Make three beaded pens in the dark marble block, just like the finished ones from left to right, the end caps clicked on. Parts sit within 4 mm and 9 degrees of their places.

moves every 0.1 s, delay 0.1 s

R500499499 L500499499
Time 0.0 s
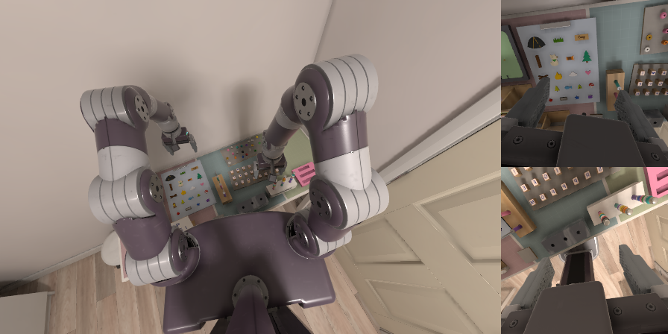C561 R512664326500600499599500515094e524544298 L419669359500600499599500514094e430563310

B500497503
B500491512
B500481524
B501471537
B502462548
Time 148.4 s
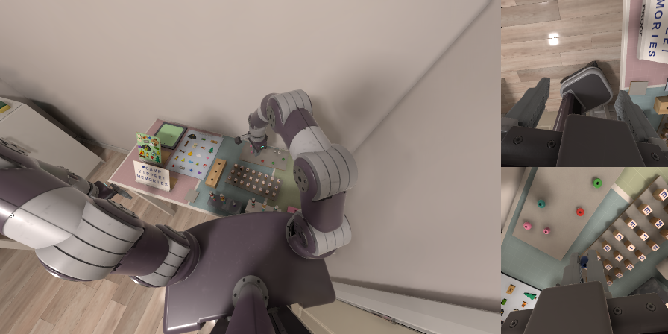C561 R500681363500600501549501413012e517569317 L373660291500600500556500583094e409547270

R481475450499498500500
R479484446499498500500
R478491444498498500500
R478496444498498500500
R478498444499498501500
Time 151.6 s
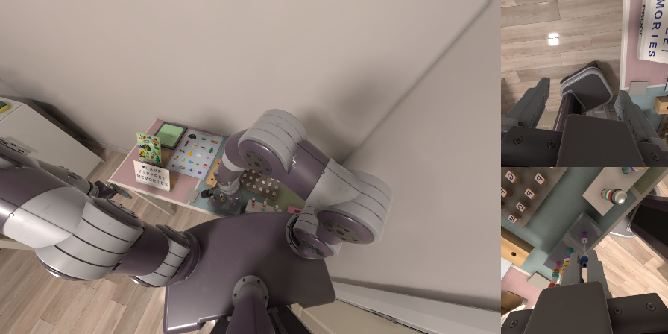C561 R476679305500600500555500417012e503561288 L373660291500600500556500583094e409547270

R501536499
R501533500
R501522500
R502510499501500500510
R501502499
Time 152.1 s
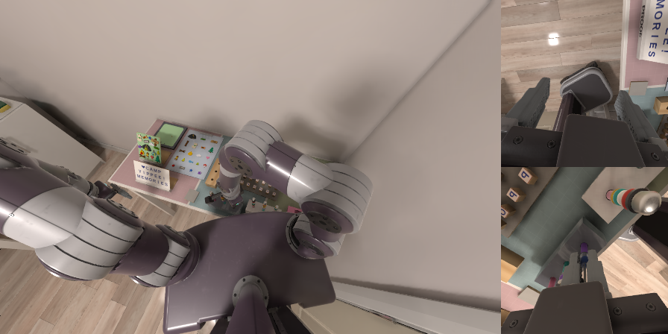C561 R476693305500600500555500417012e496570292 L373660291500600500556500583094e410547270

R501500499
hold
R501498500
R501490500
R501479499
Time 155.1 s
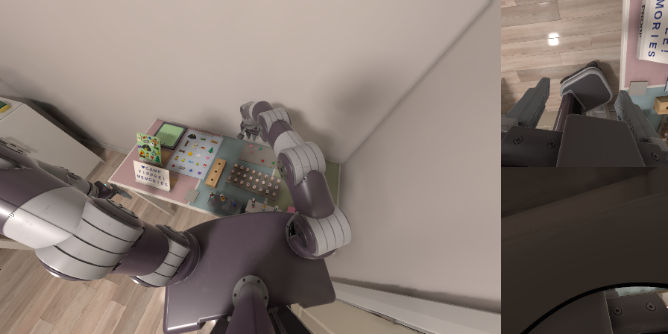C561 R496697399507599515593499463022e512601336 L373660290500600500556500583094e409547269

R501520500
R501509499501499500500
hold
R501500499
hold
R501501499
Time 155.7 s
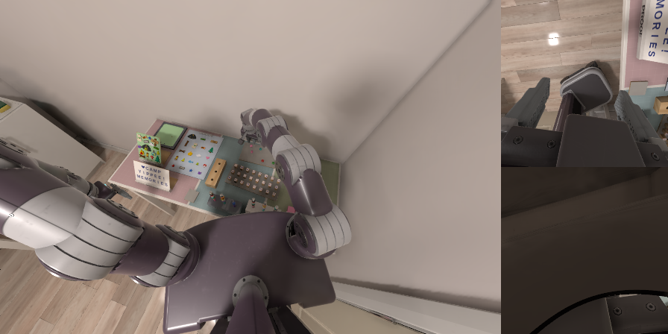C561 R496705400507599516593500464022e512609337 L373660290500600500556500583094e409547269

R501507499
R500514499
R500516499e501520499 Le499500501
R500514499
R501510499
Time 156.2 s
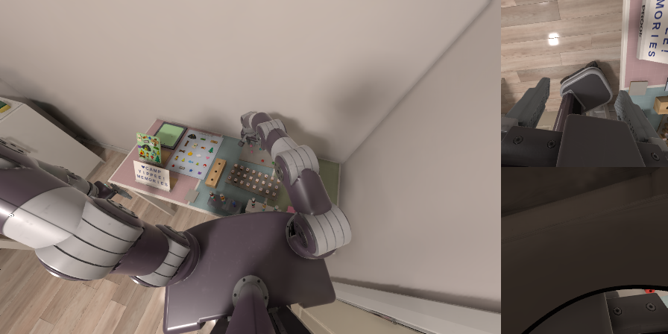C561 R496710400507599516593500464022e512616336 L373660290500600500556500583094e409547269

R501505499
hold
hold
R501499500500500501478
hold
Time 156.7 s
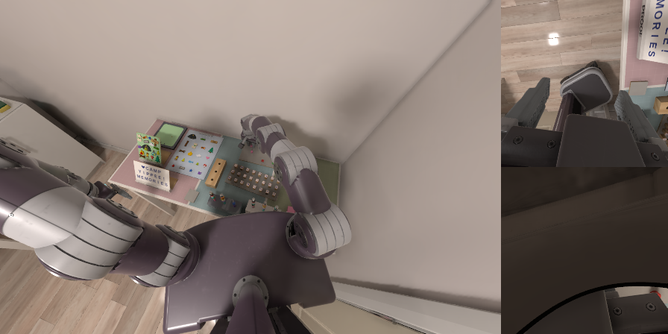C561 R496713400506599516593500464022e512618336 L373660290500600500556500583094e409547269

R501499499500500500500
R501499499
R501498499
R501490499
R501479499
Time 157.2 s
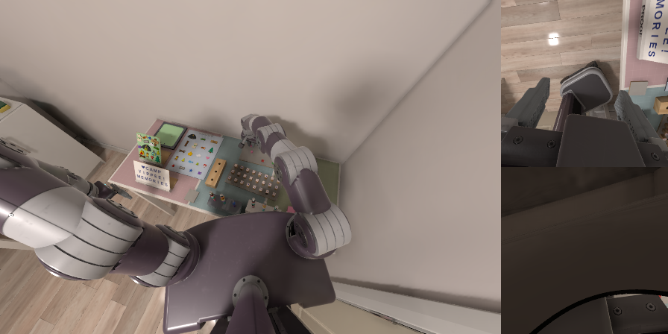C561 R496713400506599516593500464015e512618336 L373660290500600500556500583094e409547269

R501463496500501500500
R500450493500502500500
R498444486500504500500
R497445479499506500500
R496450470499508500500
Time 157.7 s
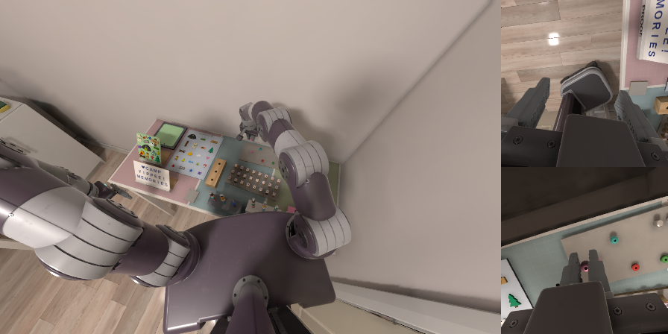C561 R495688395507598517591501459015e512593332 L373660290500600500556500583094e409547270

R494456462499511500500
R492465454499513500500
R492474448498515500500
R491483444498516500500
R490490442499517501500
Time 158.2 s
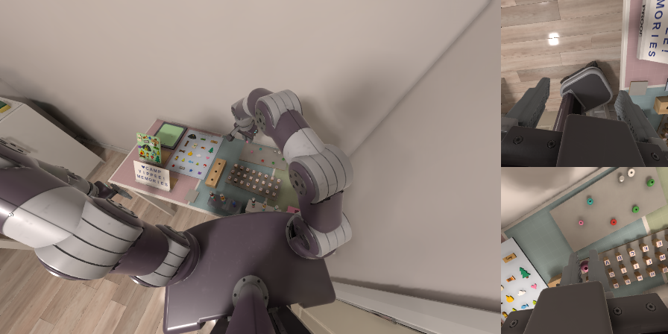C561 R491672372510598514579500439015e510571317 L373660291500600500556500583094e409547270

R490496441499517501500
R490499440499517501500
R490500440499518500500
R490500441499518500500
R490500441498517501500
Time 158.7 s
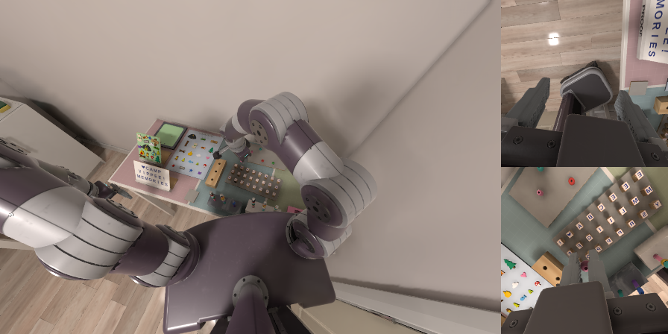C561 R486671345514598511560501420015e508564304 L373660291500600500556500583094e409547270

R490500440498517501500
R490500440499517501500
R490500441499517500500
R491500447499516500500
R493501455498513501500
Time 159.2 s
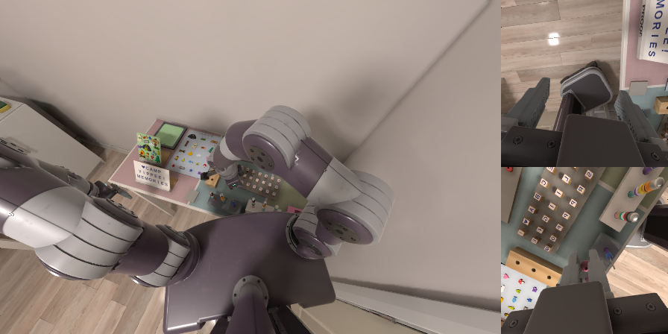C561 R480671316516598507534501406015e505559289 L373660291500600500556500583094e409547270

R496505470498508501500
R498508485499505500500
R500507494
hold
hold
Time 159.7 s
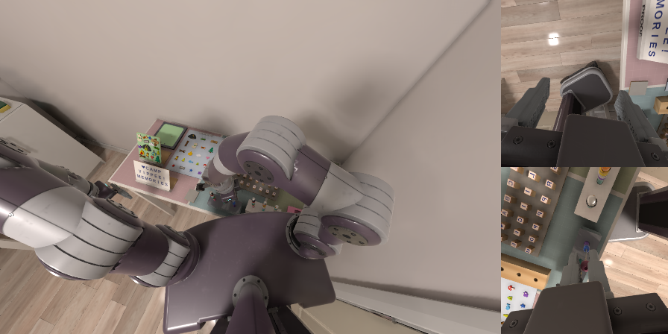C561 R479674305517598504523500403015e503559284 L373660291500600500556500583094e409547270

hold
R500500500
R499502500
R499503500
R500505500
R501505500
R501505500
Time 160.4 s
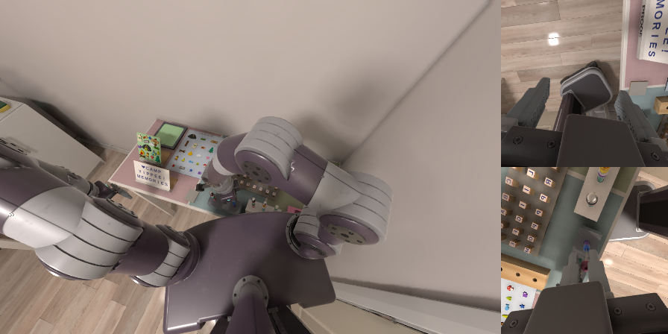C561 R478675305517598504523500403015e502561285 L373660291500600500556500583094e409547270

R501505499
R501506499
R501505499
hold
hold
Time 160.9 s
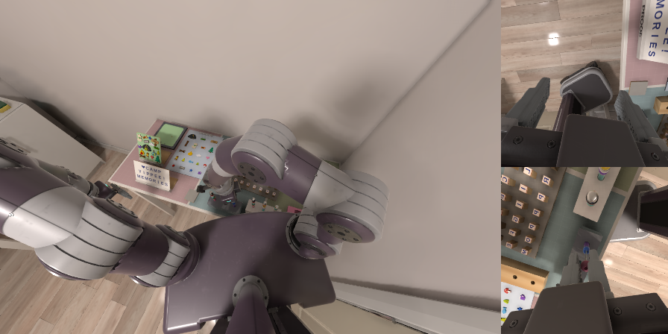C561 R478678305517598504523500403015e500563285 L373660291500600500556500583094e409547270

hold
R502510500
R502521500
R501526500
R500524499500500501500
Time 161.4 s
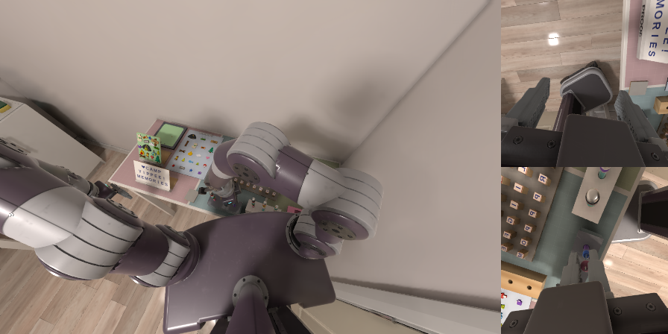C561 R478685306517598504523500403015e497567287 L373660291500600500556500583094e409547270

R501517499
R501508499500500501510
R502502500500500501507
R501498500
R501490500
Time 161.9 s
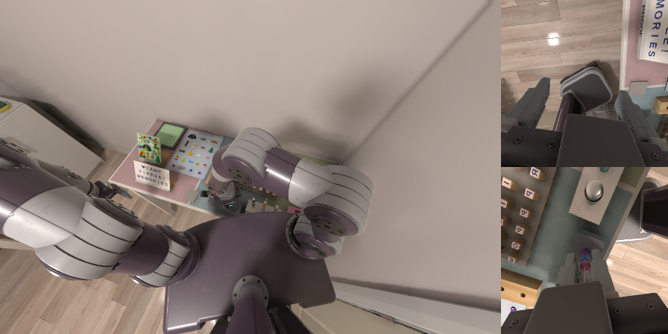C561 R478690306516599504523500403022e496571289 L373660291500600500556500583094e409547270

R501479499
R502464500
R503453502
R512455514500499500500
R522465527500499501500
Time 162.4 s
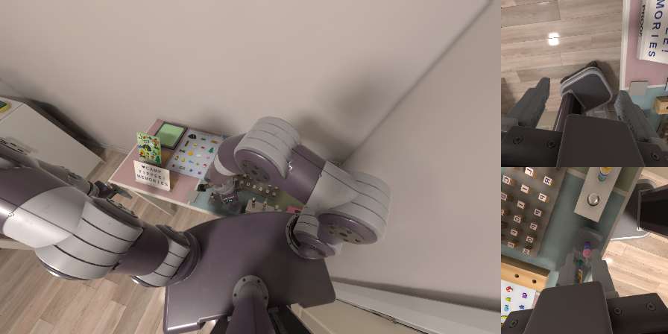C561 R480672308515599504524501403022e505558285 L373660291500600500556500583094e409547270

R530480538499499502500
R534492544499498502500
R536499546499498502500
R536500547500498502500
R537500546500498502500
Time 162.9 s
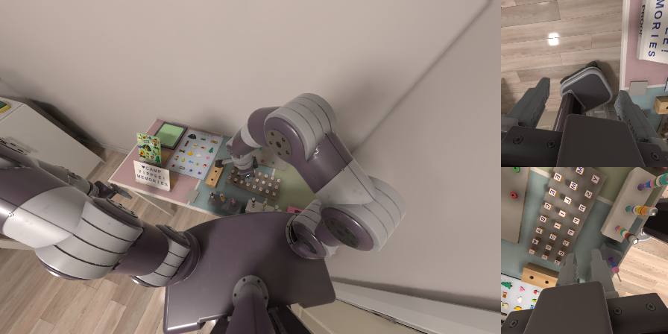C561 R494667327510599502526499404022e514555291 L373660291500600500556500583094e409547270

R537500546500498503500
R537503546500498503500
R537507546500498502500
R535514544500498502500
R533521542500499502500
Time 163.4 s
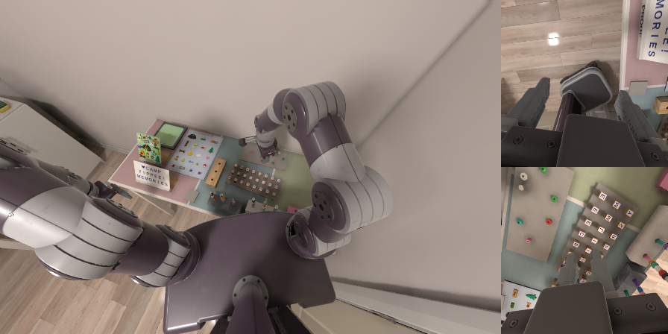C561 R513670352504600500530499405022e524561309 L373660291500600500556500583094e409547270

R530530538500499502500
R526539532501499502500
R521547524501499501500
R515551517501499501500
R510549510
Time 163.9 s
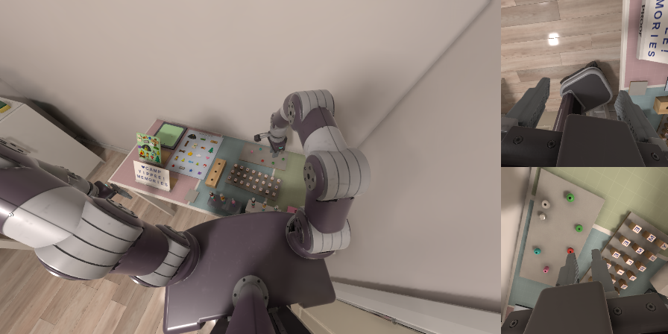C561 R524691367500600499532499405022e530579325 L373660291500600500556500583094e409547270

R505542505
R503530502
R502519501
R501509500
hold
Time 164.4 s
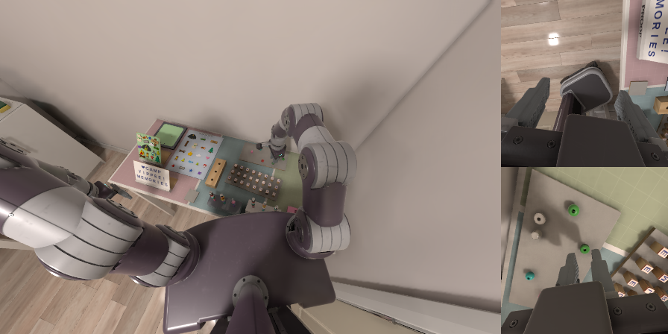C561 R526705369500600500532500405022e530591330 L373660290500600500556500583094e409547270

hold
hold
R501507499
R501514498e500515500 Le499500500
R501517498
R500514499
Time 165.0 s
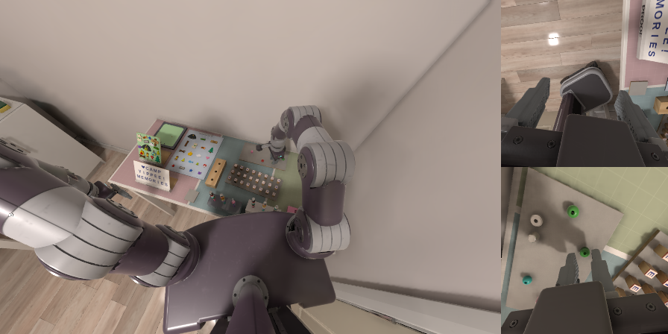C561 R526708369500600500532500405022e530593330 L373660291500600500556500583094e409547270

R500510499
R501505499
R501502499
hold
hold
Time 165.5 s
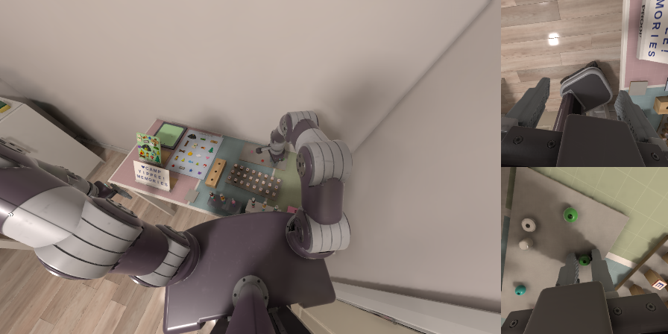C561 R526713369500600500532500405022e530598331 L373660291500600500556500583094e409546270

R501499499500500500478
hold
hold
hold
R500498500
R500490500
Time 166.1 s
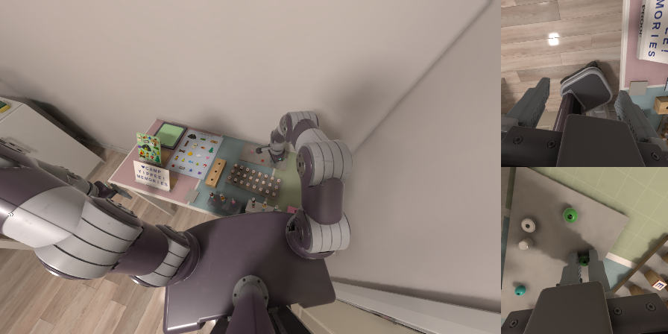C561 R526713369500600500532500405015e530597331 L373660291500600500556500583094e409546270

R500480499
R499465496
R497452494
R494445490
R489446485499499500500
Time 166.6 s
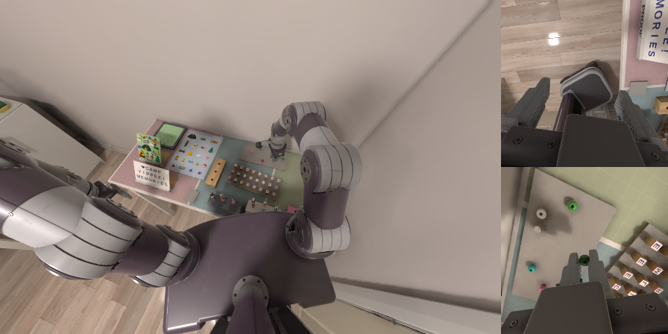C561 R524694367500600501532501405015e530581325 L373660290500600500556500583094e409546270

R483451478
R479457471499499500500
R474465464499499501500
R470473459499498501500
R467482456
